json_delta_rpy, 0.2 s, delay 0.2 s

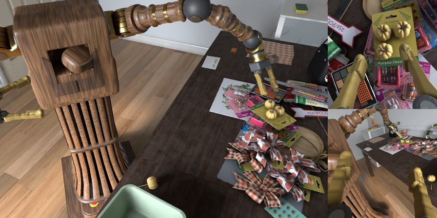R 395 -121 321, -21 97 -7, 89 16 -43, 100. L 394 725 121, 58 16 -80, 32 -95 4, 60. Camera 1084 17 787, -71 26 -65, 35 94 -1

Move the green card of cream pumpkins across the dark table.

{}
